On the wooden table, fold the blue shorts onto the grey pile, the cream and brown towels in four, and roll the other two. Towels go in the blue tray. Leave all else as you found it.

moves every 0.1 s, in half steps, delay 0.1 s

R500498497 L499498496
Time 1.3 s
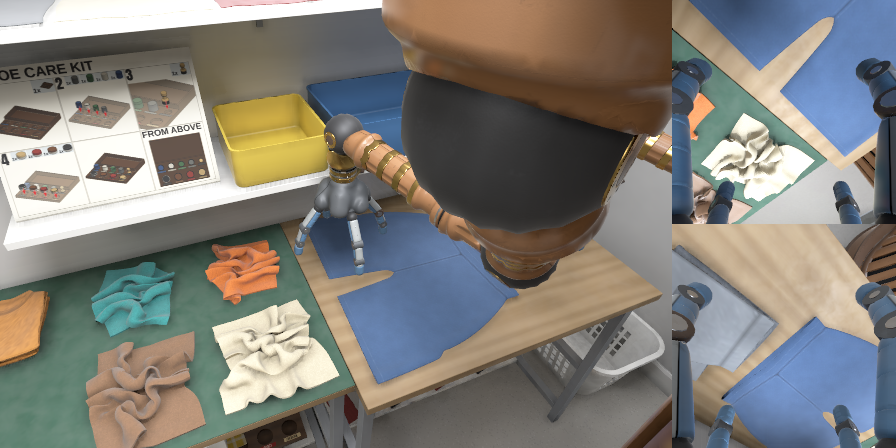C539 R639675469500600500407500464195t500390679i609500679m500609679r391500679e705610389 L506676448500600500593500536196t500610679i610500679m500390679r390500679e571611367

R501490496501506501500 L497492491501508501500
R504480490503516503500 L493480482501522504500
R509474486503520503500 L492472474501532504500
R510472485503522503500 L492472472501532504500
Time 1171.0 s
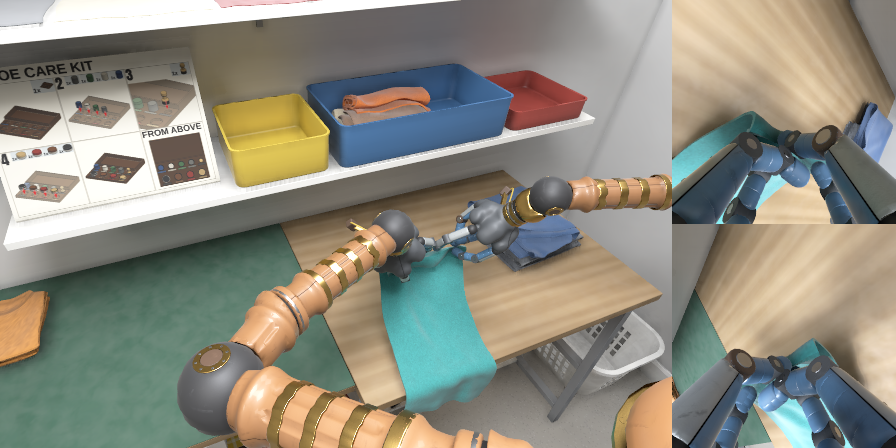C539 R580690460451580536528553420000t500498673i480500642m499517678r438500679e717622419 L540690446516580558472447580004t500504675i479500642m498481679r438500679e469627320

R490540530511500506500 L488540531513498504500
R490542532513500504500 L490542532513498504500
R488546534513500504500 L488544534513500504500
R488544534513500504500 L487544535513500504500
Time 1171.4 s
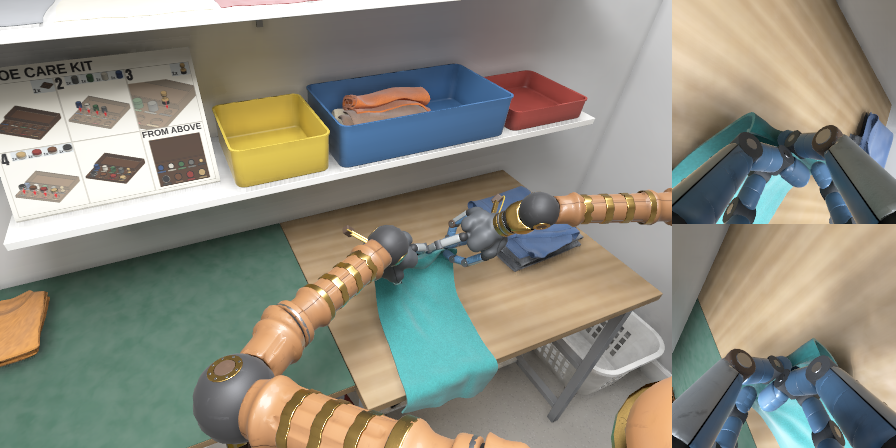C539 R577700468449575542527560425000t500498673i480500642m499517678r438500679e715630418 L538699454514575565473440575004t500504675i479500642m498481679r438500679e472635321

R488544534513500504500 L488544534513500504500
R490544532513500504500 L490542532513500504500
R491536528510502504500 L490536527511498503500
R491526525508502503500 L490526524508498503500
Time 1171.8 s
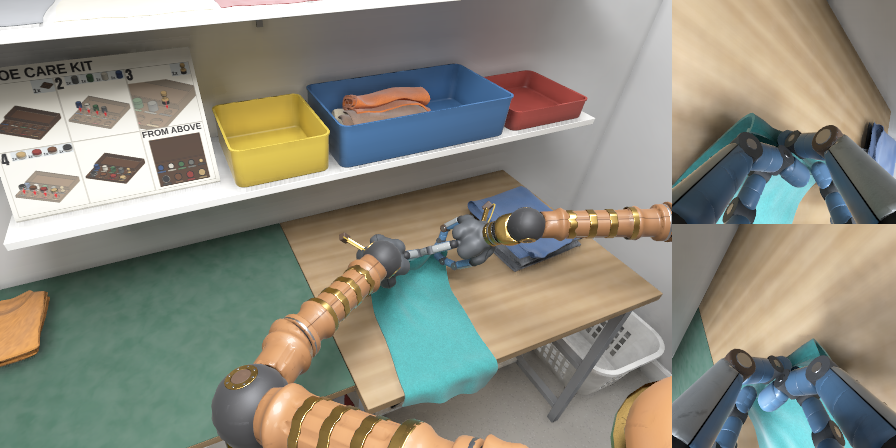C539 R574710476447570548525567430000t500498673i480500642m499517678r438500679e711639416 L535710462512570571476433570004t500504675i479500642m498481679r438500679e476643322

R493522524508500503500 L491522523508500503500
R494520520507500504500 L493520521508500503500
R497512511 L497512511
hold
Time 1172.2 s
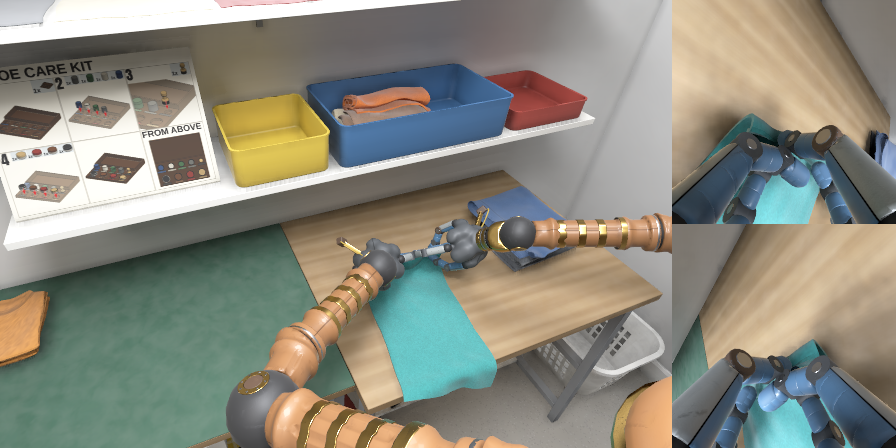C539 R572716482445566552523571434000t500498673i480500642m499517678r438500679e708645414 L533716468510566575477429566004t500504675i479500642m498481679r438500679e480649324

L500498497
hold
hold
hold
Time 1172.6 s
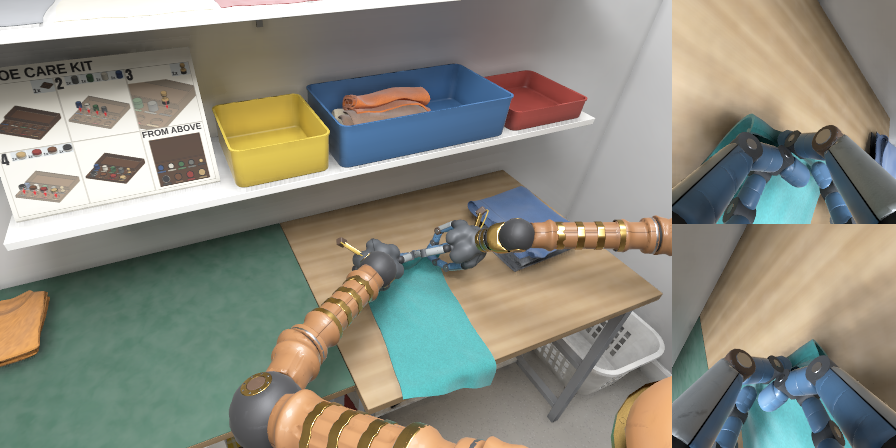C539 R572716483445565552523572434000t500498673i480500642m499517678r438500679e708646414 L532716469510565575477428566004t500504675i479500642m498481679r438500679e480649324

R503500492503500500500 L503500492
R504500484 L504502484503500500500
R506500483503500500500 L506502483
R507502482 L507504482503500500500
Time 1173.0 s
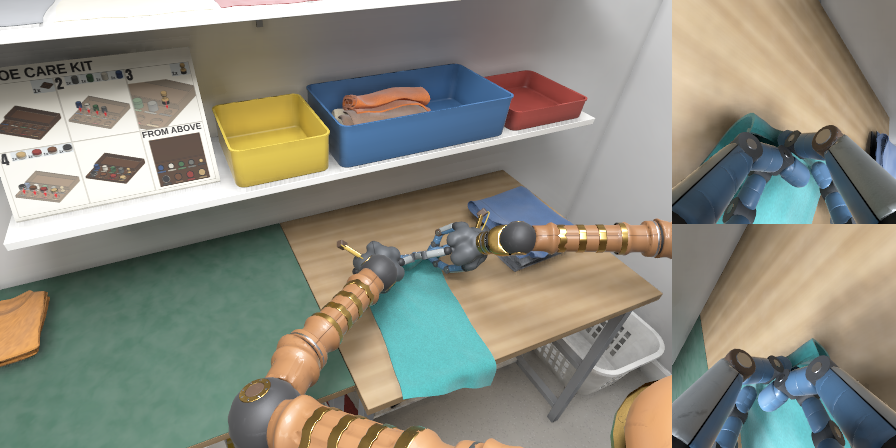C539 R573716481445565553523573435000t500498673i480500642m499517678r438500679e709647413 L533717467510565576477427565004t500504675i479500642m498481679r438500679e480651322

R509506477501500501500 L509506477501500501500
R509508475 L509508475
R509508475 L510506473
R509508475 L509506475
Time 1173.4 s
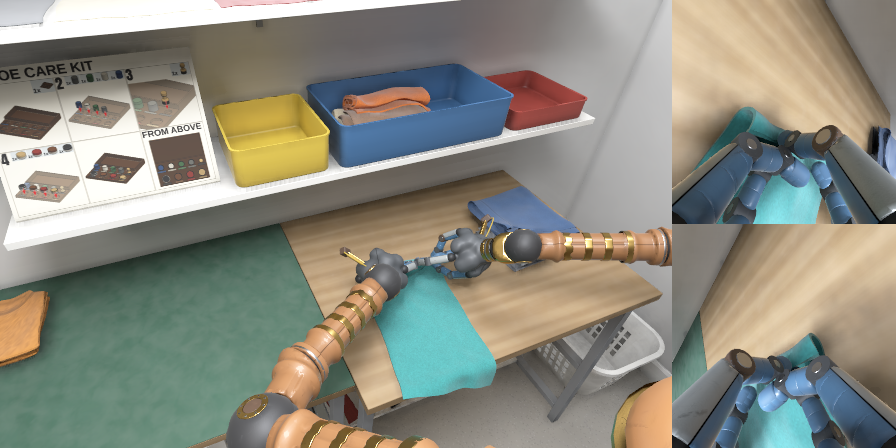C539 R575718476445564554522573436000t500498673i480500642m499517678r438500679e711650411 L535718462509564576477427564004t500504675i479500642m498481679r438500679e480654318

R507510479499500499500 L507508479497500500500
R506510483494500497500 L506512483494500497500
R506510486493500498500 L506512486494500497500
R504510487493500498500 L504510487493500498500
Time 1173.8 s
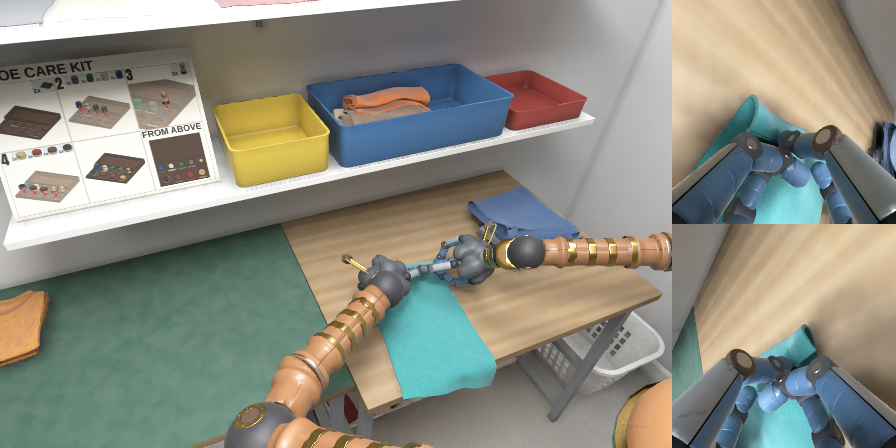C539 R576721472445566552523571434000t500498673i480500642m499517678r438500679e713652409 L536721458510566575476429566004t500504675i479500642m498481679r438500679e479655315

R504506490 L503504492
L503500497
hold
hold
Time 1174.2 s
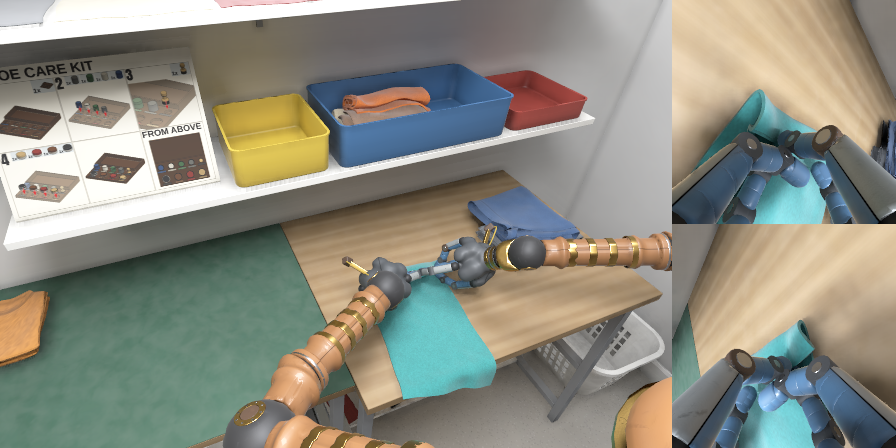C539 R577722471446567550524570432000t500498673i480500642m499517678r438500679e713651409 L537722457510568573476431568004t500504675i479500642m498481679r438500679e479654316

Lt500509502m502499500
Lt500509500
Lt500509500
Lt500510500
L500498497t500511500
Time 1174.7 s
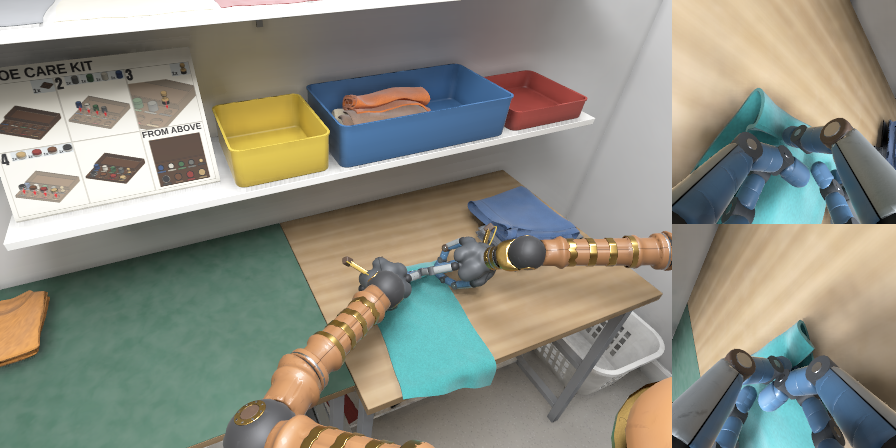C539 R577722471446567550524570432000t500498673i480500642m499517678r438500679e713651409 L537722457510568573476431568013t500512675i479500642m499480679r438500679e479654316

Lt500513502
Lt500516503
Lt500514503
hold
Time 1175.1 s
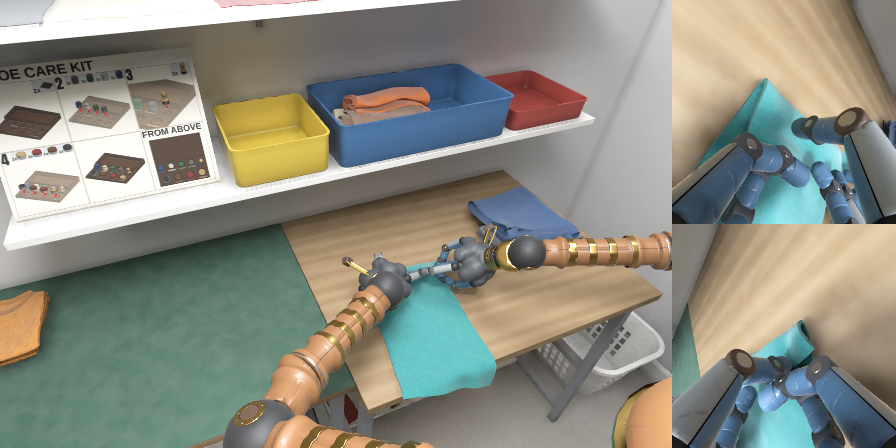C539 R577722471446567550524570432000t500498673i480500642m499517678r438500679e713651409 L536722457510568573476431568028t500528677i479500642m499480679r438500679e479654316

hold
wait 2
Rt500491500m501502501
hold
Rt500490500
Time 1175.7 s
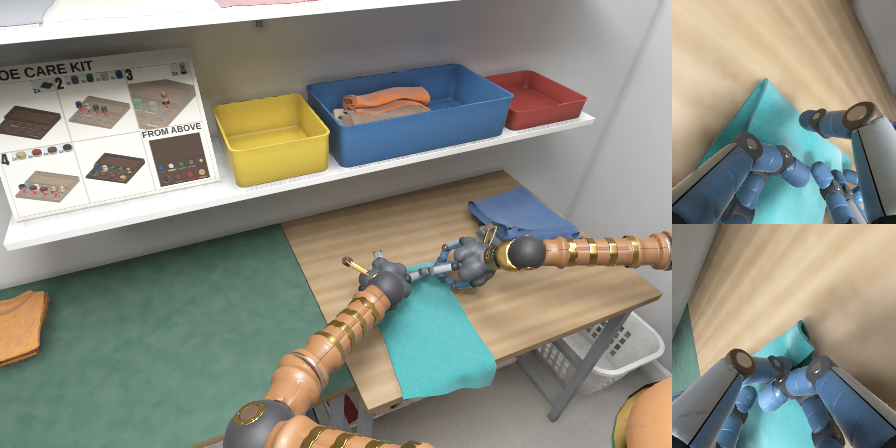C539 R577722471446567550524569432001t500497673i480500642m499517678r438500679e713651409 L537722457510568573476431568037t500537679i479500642m499480679r438500679e479654316

Rt500487502
Rt500485503
Rt500483504
Rt500483504
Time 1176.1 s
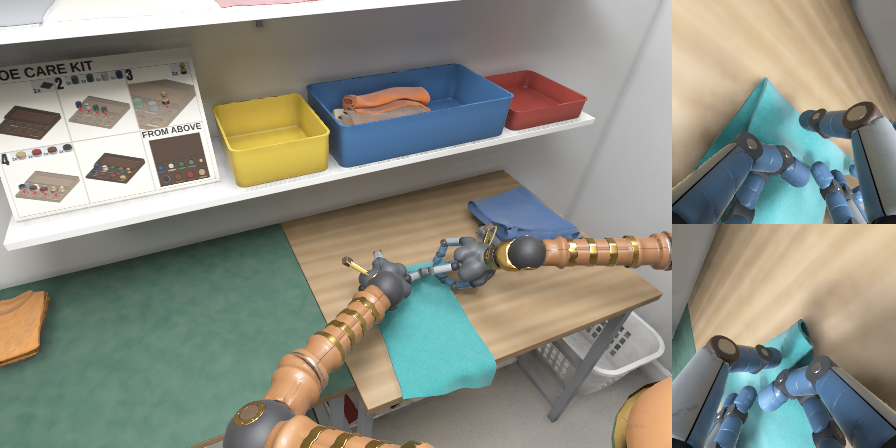C539 R577722471446567550524569432019t500480674i480500642m500519679r438500679e713651409 L537722457510568573476431568037t500537679i479500642m500480679r438500679e479654316

Rt500488503
hold
hold
hold
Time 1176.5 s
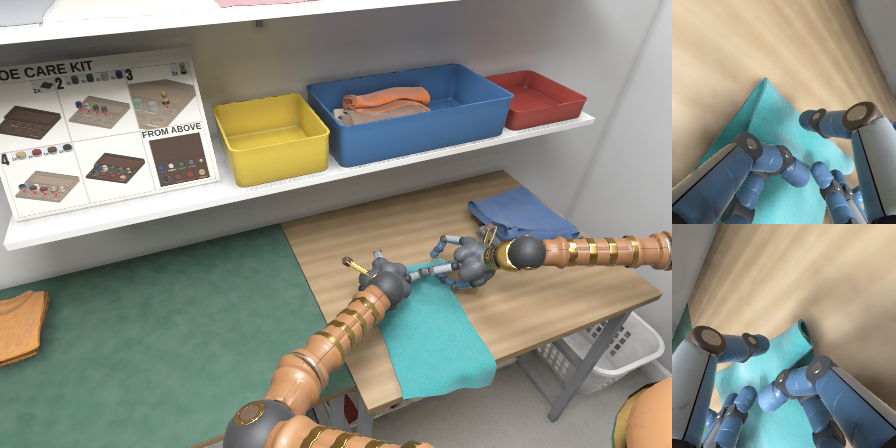C539 R577722471446567550524569432036t500463679i480500642m500519679r438500679e713651409 L537722457510568573476431568037t500537679i479500642m500480679r438500679e479654316

R507494482496500499500 L510494485497500500500
R512488466492500497500 L519488471493500498500
R512480469489500494500 L516478470487500496500
R507472479486500494500 L509472477485500493500
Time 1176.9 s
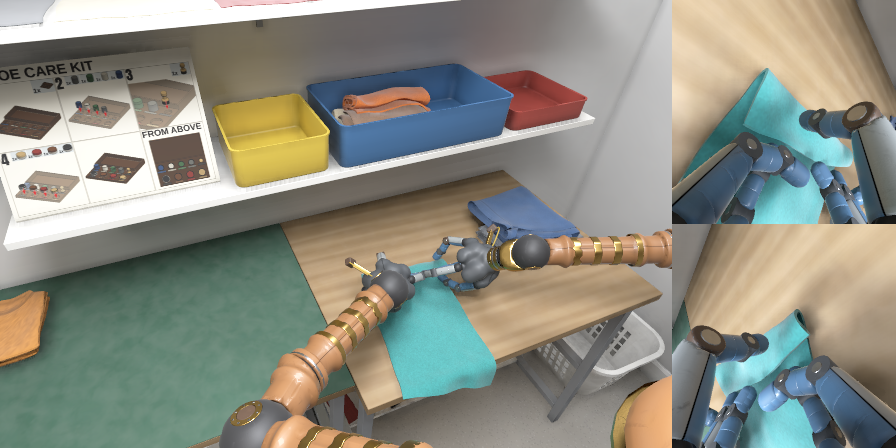C539 R578721466447570547524566429036t500463679i480500642m500519679r438500679e715649410 L539721453511570570475434571037t500537679i479500642m500480679r438500679e478653315

R503470483483500494500 L504470484483500494500
R504472484482498493500 L507472485480502494500
R509472477479498493500 L509472477479502493500
R510474468476500493500 L510476468477500491500
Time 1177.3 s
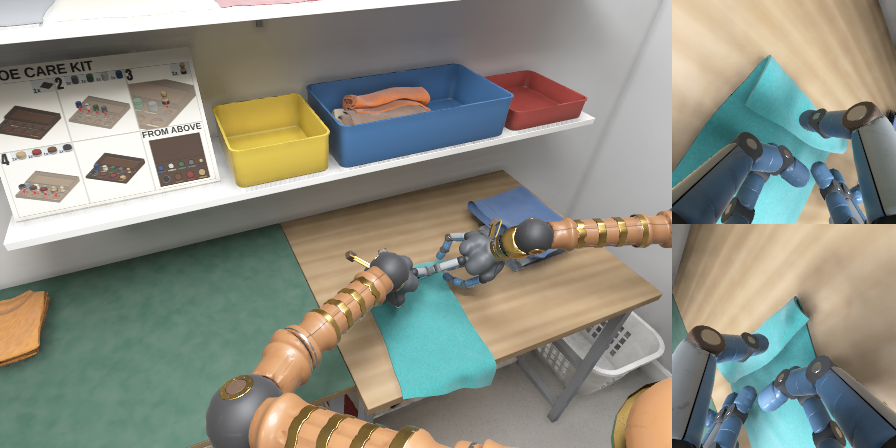C539 R580715462451578538528555422036t500463679i480500642m500519679r438500679e715639414 L540715449515578560473445579037t500537679i479500642m500480679r438500679e474643319

R512476463476500493500 L513476465477500491500
R510476465477500491500 L512478466476500493500
R512478466477500491500 L512478466476500493500
R510480468477498491500 L512480469479500493500
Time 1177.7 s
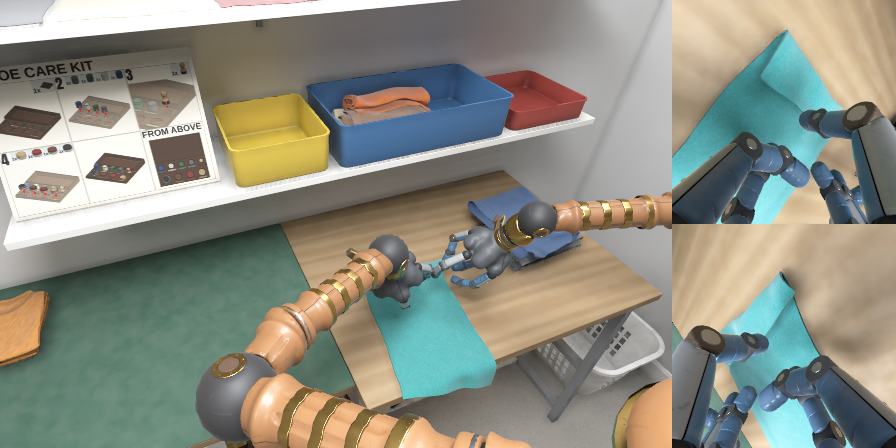C539 R582710454455586524530540413036t500463679i480500642m500519679r438500679e715630418 L543710441520586546469461587037t500537679i479500642m500480679r438500679e472634321

R507486479486498494500 L507488479484502496500
L503494492
hold
hold
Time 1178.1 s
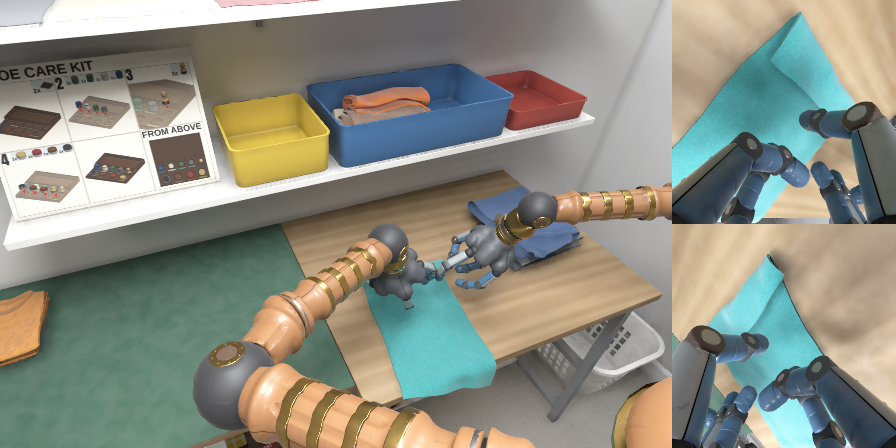C539 R584708451458589516532531411036t500463679i480500642m500519679r438500679e714625419 L544708437523589539469469590037t500537679i479500642m500480679r438500679e472630323

Lt500510500i505500509m500493500r511500500
Li510500512r507500502
Li510500512m500493500r507500502
Lt500503500i511500511m500493499r516500496
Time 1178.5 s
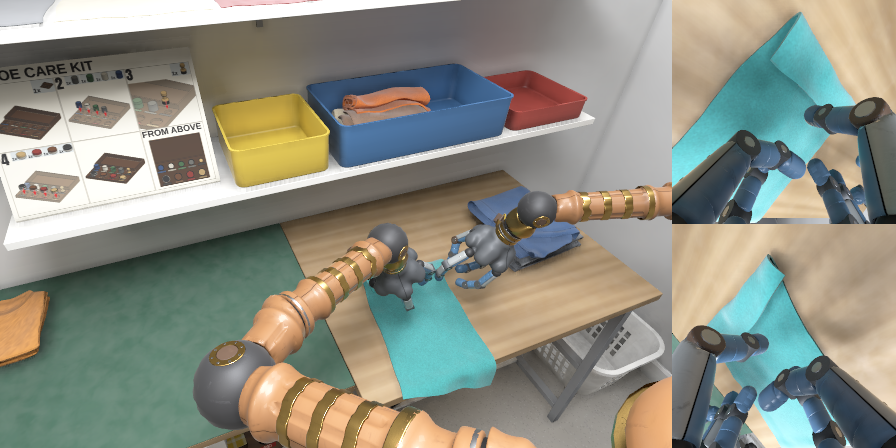C539 R584708451458589516532531411036t500463679i480500642m500519679r438500679e714625419 L544708437523590538469469590051t500546679i486500651m500475679r445500680e472630323

Li512500511m500493499r516500496
Li512500510m500493499r516500495
Li513500510m500492500r515500494
Li513500510m500491501r515500494
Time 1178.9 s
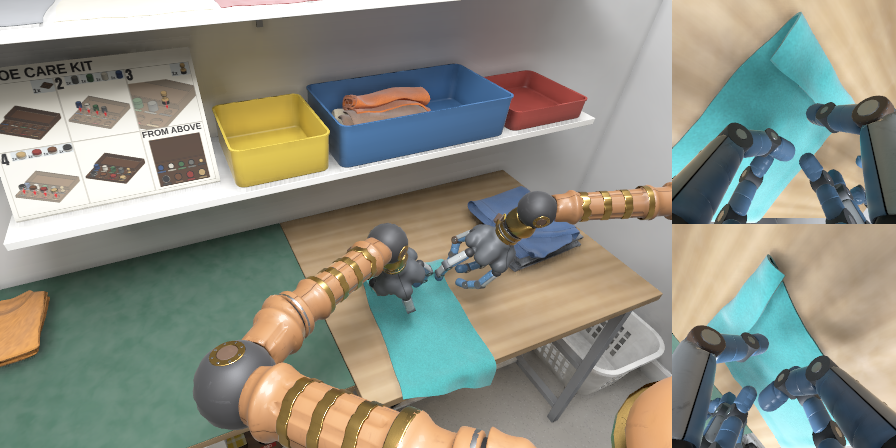C539 R584708451458589516532531411036t500463679i480500642m500519679r438500679e714625419 L544708437523590538469469590061t500547679i499500664m500467677r462500676e472630323

Li514500509m500490501r514500493
Li514500508m500489501r514500493
Li515500508r513500492
Li515500507r512500493
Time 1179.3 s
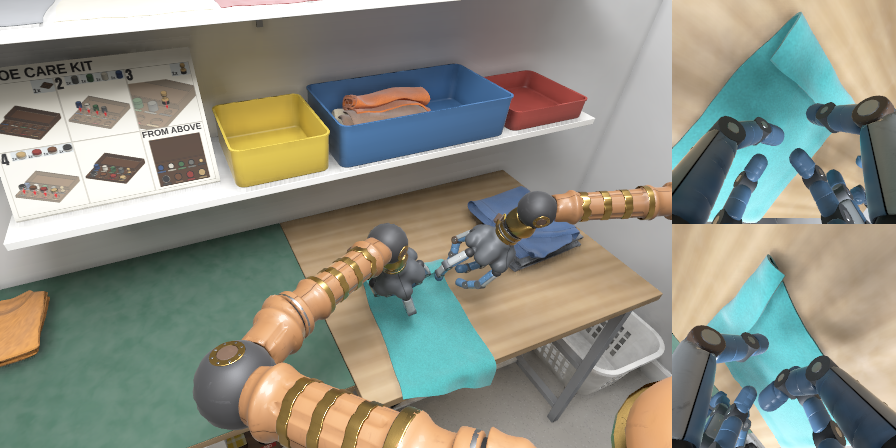C539 R584708451458589516532531411036t500463679i480500642m500519679r438500679e714625419 L544709437523590538469469590072t500547679i516500675m500455678r480500668e472630323

Rt500490500i504500507m500507500r511500500 Li516500506r511500493
Ri510500512r507500502 Li516500506r510500495
Ri510500512m500507500r507500502 Li516500505r509500495
Ri511500512m500507500r516500496 Li517500504r509500495
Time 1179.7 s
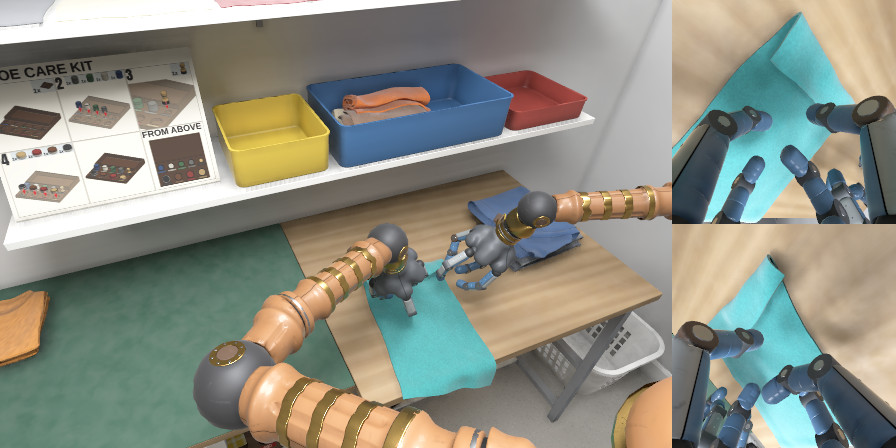C539 R584708451458589516532531411050t500454679i486500650m500524679r444500680e714625419 L544709437523590538469469590075t500547679i535500683m500452679r493500660e472630323

Ri512500511m500507499r516500496 Li517500503r509500494
Ri512500511m500507500r516500496 Li517500502r509500494
Ri513500510m500507499r515500494 Li517500502r509500494
Ri513500509m500507499r515500494 Li517500501r508500494
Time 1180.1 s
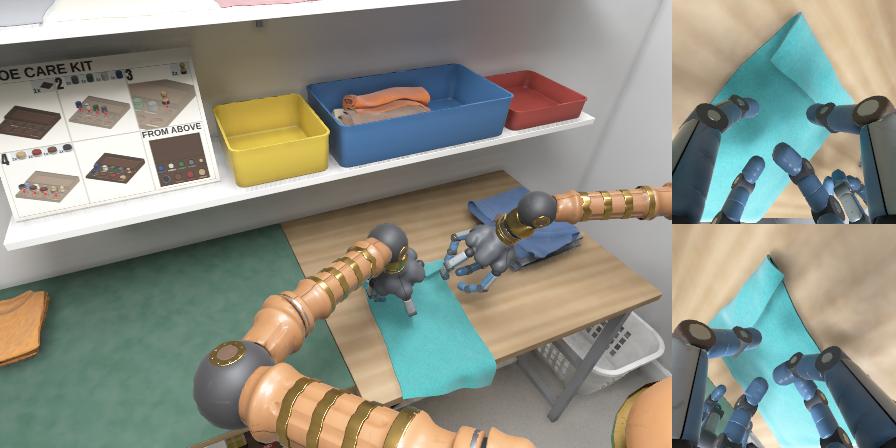C539 R584708451458589516532531411059t500453679i499500664m500532679r461500676e714625419 L544709437523590538469469590075t500547679i555500687m500452679r503500653e472630323

Ri514500509m500508500r514500494 Li517500500r508500494
Ri514500508m500510501r514500493 Li518500499r508500493
Ri515500508m500510501r513500492 Li517500498r508500493
Ri515500507r513500492 Li517500498r508500493
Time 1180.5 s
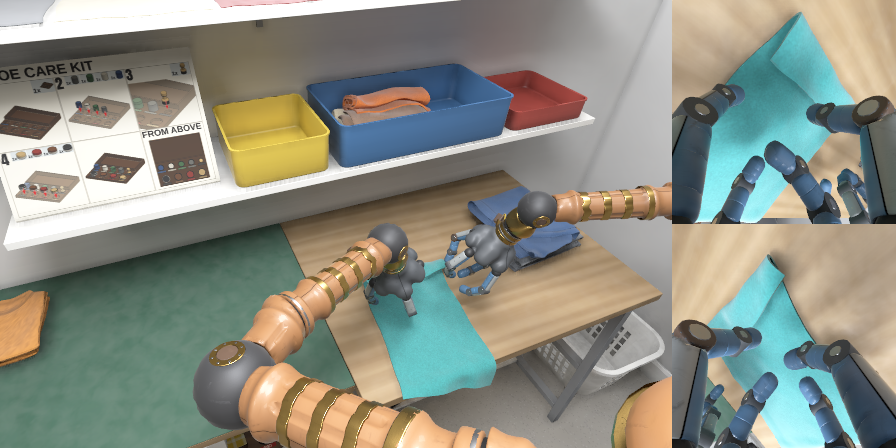C539 R584708451458589516532531411069t500453679i516500674m500542678r479500668e714625419 L544709437523590538469469590075t500547679i576500687m500452679r513500646e472630323

Ri515500506r511500493 Li517500497r507500493
R500498500i516500506r510500495 Li517500496r506500495
R494500508499502496500i516500505r509500495 L498500507497498503500i517500496
R490502515496502493500i516500504r509500495 L496502518493498504500i517500495
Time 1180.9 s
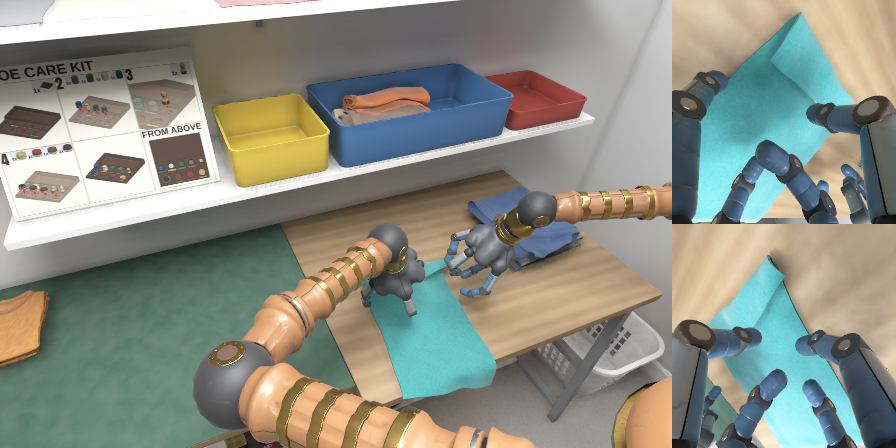C539 R584709451459590516532531410074t500453679i534500682m500547679r493500660e714625419 L544709437522590538469470590075t500547679i596500684m500452679r521500639e472630323

R487504518496502490500i517500503r509500494 L494504525491498506500i515500494
R486504520496502490500i517500503r509500494 L494504523490498507500i511500495
R486502520496502490500i517500502r509500494 L495502521491498506500i511500495
R487500518497502489500i517500501r508500494 L494500523491498506500i512500494
